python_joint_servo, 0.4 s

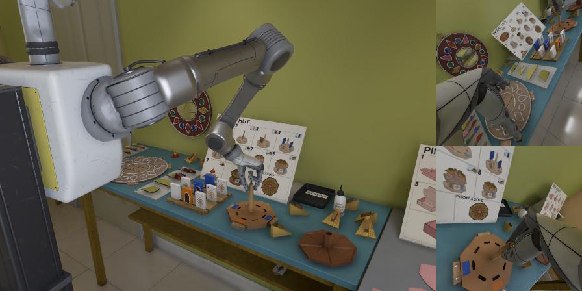R joints 98 45 -127 106 -120 68 -34, 561 -268 120, 2 -2 -100, 62 -78 3, 3, tips 16 38 134, 17 65 135, 7 49 68, -11 47 60. L joints 99 101 -135 130 56 -14 30, 498 403 222, 0 0 -100, -82 57 -1, 104, tips 9 10 133, 25 -112 135, 6 -113 135, -11 -113 131. Torso joints 773. Base. Camera -396 -705 650, 81 48 -33, 50 -86 -3
right.servo_j([1.712, 0.781, -2.221, 1.855, -2.101, 1.180, -0.594])
right.gripper.move(0.003)
right.move_thumb(0.016, 0.038, 0.134)
right.move_index(0.017, 0.065, 0.135)
right.move_middle(0.007, 0.049, 0.068)
right.move_ring(-0.011, 0.047, 0.060)
left.servo_j([1.729, 1.757, -2.355, 2.263, 0.985, -0.238, 0.521])
left.gripper.move(0.104)
left.move_thumb(0.009, 0.010, 0.133)
left.move_index(0.025, -0.112, 0.135)
left.move_middle(0.006, -0.113, 0.135)
left.move_ring(-0.011, -0.113, 0.131)
torso.move(0.773)
base.move(0.000, 0.000, 0.000)

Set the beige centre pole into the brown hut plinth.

right.servo_j([1.640, 0.738, -2.129, 1.642, -1.757, 1.360, -0.420])
right.gripper.move(0.000)
right.move_thumb(0.015, 0.050, 0.131)
right.move_index(0.019, 0.054, 0.131)
left.servo_j([1.730, 1.757, -2.354, 2.264, 0.985, -0.239, 0.522])
